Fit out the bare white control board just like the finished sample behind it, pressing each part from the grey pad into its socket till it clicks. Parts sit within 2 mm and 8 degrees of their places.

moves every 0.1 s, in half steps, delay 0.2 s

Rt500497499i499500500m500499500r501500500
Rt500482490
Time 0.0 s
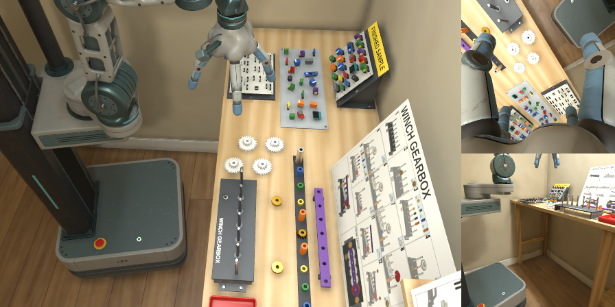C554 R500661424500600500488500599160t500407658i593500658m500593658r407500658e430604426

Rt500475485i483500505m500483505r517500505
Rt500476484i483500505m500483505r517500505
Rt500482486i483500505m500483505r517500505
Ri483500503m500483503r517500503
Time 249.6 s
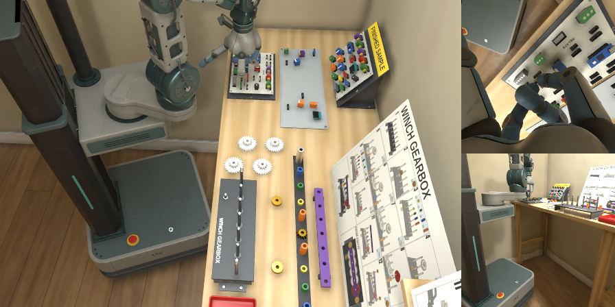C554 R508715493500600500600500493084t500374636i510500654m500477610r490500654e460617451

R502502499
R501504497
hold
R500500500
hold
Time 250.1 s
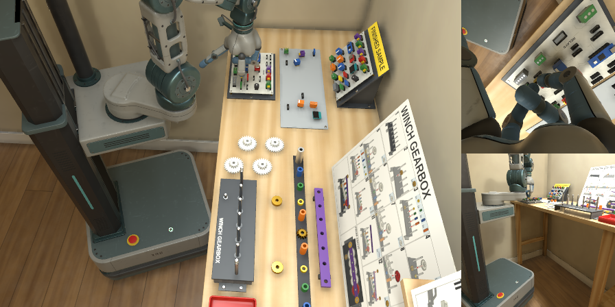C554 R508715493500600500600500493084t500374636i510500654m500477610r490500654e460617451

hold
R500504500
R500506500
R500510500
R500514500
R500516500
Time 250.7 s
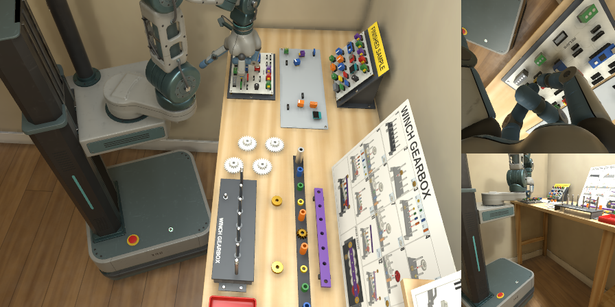C554 R508716493500600500600500493084t500374636i510500654m500477610r490500654e461616451

R500518500
R499518498
hold
R500512500
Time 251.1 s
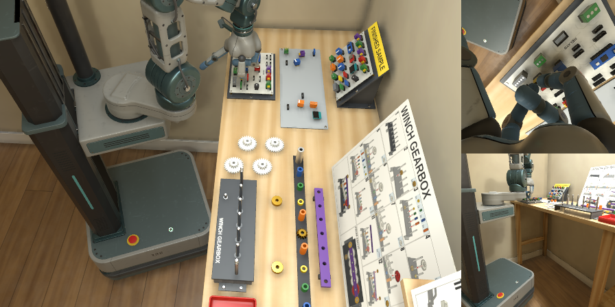C554 R509718493500600500600500493084t500374636i510500653m500477610r489500653e461616452

R500510500
R500506500
R500500500
hold
R500500500
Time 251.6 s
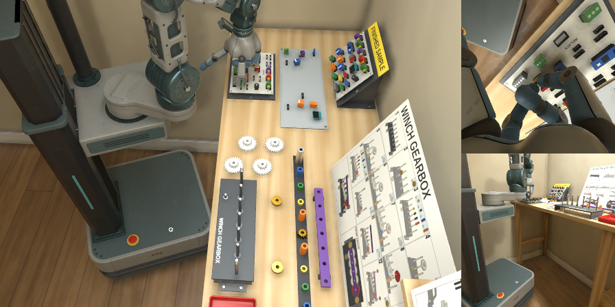C554 R508718493500600500600500493084t500374636i510500653m500477610r489500653e461617452

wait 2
Ri507500500r493500500
hold
Rr493500500
Ri509500501r491500501
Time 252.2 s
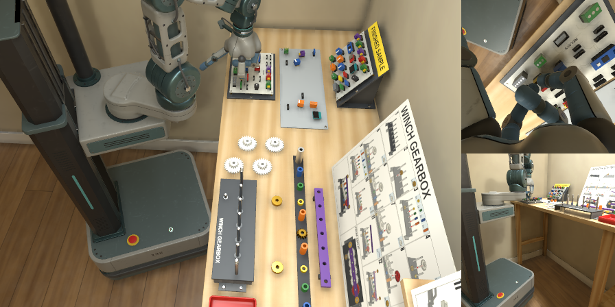C554 R508718493500600500600500493084t500374636i513500653m500477610r486500653e461617452

Ri505500503r495500503
Ri503500503r498500503
Ri499500502r501500502
Ri499500502r501500502
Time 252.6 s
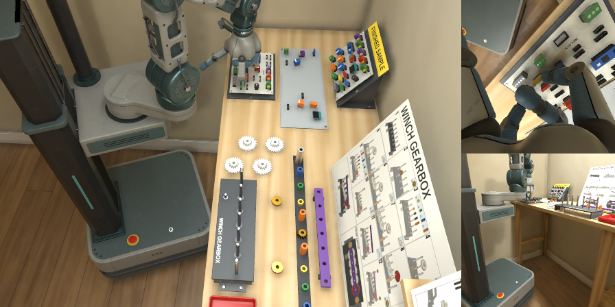C554 R508718493500600500600500493084t500374636i521500655m500477610r479500655e461617452

hold
hold
hold
R499488498
R499478498
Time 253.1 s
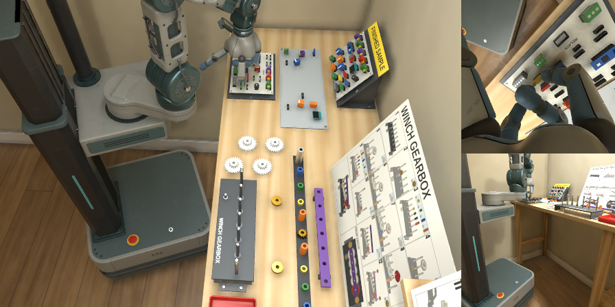C554 R508718493500600500600500493084t500374636i520500657m500477610r480500657e461617452

R500474500500502500500
R506476504500506500500
R527484513500520500500
R550496522500538500500
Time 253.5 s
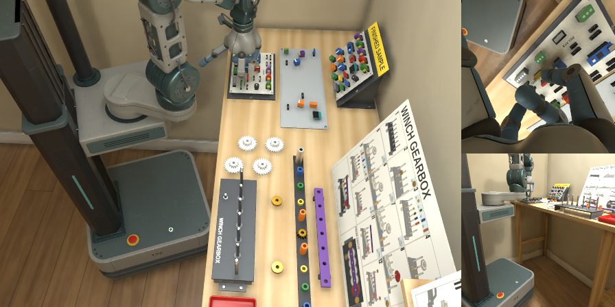C554 R509713493500600500600500491084t500374636i520500657m500477610r480500657e459617450

R580502536500558500500
R601500545500574500500e579512565
R616500549500584500500
R621502551499588498500
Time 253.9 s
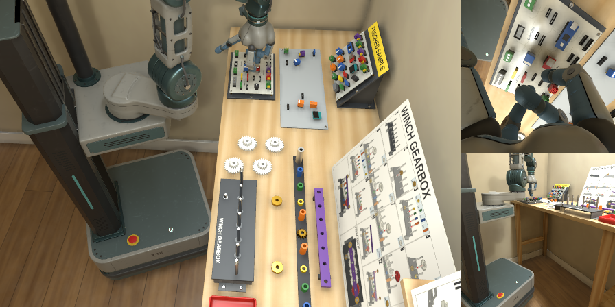C554 R525712500500600500588501452084t500374636i520500657m500477610r480500657e471618461

R615502552499584498500
R602502546501576497500
R577506533501558497500
R550510522501538497500
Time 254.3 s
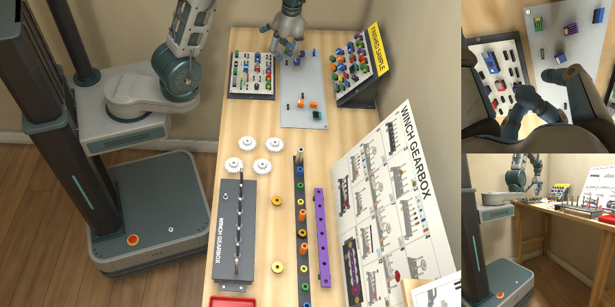C554 R549712510499600500543500410084t500374636i520500657m500477610r480500657e490625476

R524508512501518497500
hold
R500500500499500498500
hold
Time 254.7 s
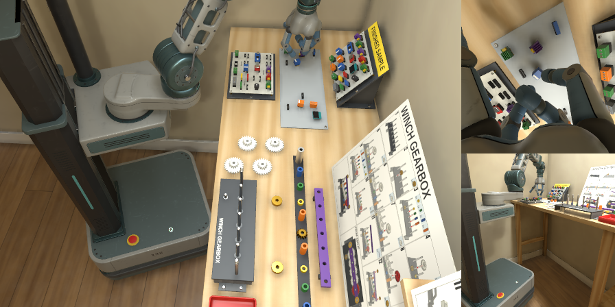C554 R556714513499600500526501404084t500374636i520500657m500477610r480500657e495628480

hold
Ri502500500r498500500
hold
hold
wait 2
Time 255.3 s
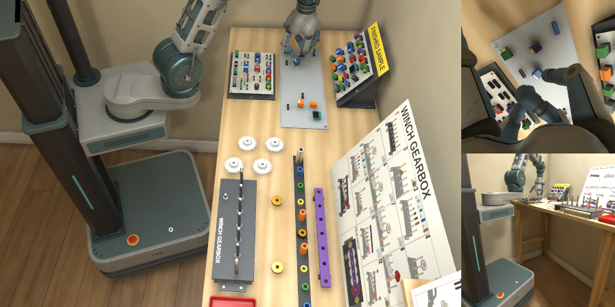C554 R556714513500600500527500404084t500374636i522500657m500477610r478500657e495628481

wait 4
R500510500
R501522502500498500500
R501530502
R498530501
R500526500
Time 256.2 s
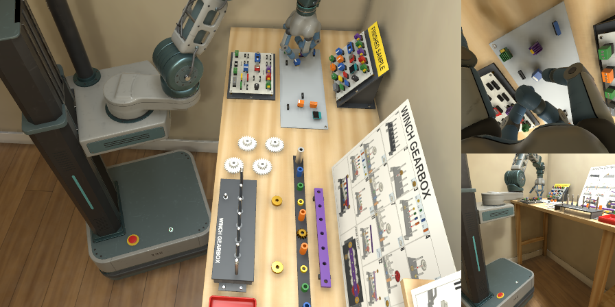C554 R556717514500600500527500404084t500374636i522500657m500477610r478500657e496629481

R500518500
R500508500
hold
R500500500
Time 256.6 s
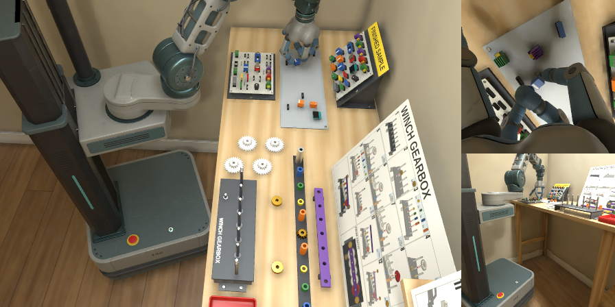C554 R556722514500600500527500404084t500374636i522500657m500477610r478500657e497629482

hold
Ri493500500r507500500
Ri485500493r515500493
Ri485500493r515500493
Ri485500492r515500492
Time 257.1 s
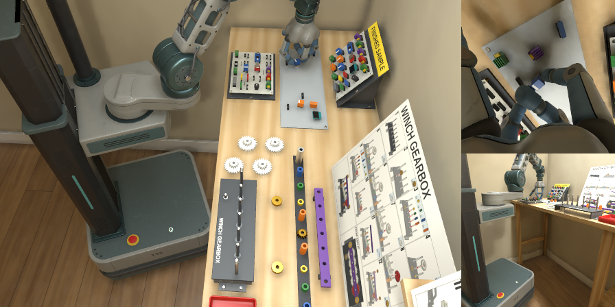C554 R556722514500600500527500404084t500374636i517500657m500477610r483500657e497629482

Ri485500492r515500492
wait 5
R500488500
R500476500
R497464499
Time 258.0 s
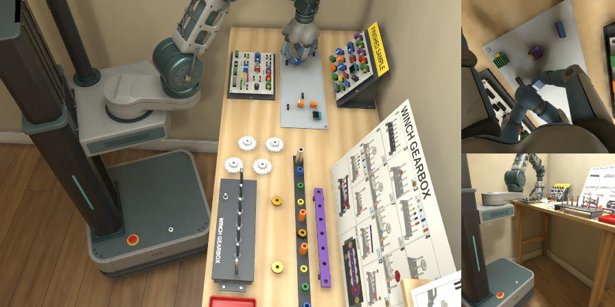C554 R556722514500600500527500404084t500374636i516500656m500477610r484500656e497629482

R496458500500496500500
R482462503500484500500
R464472506500472500500
R456482510500464500500
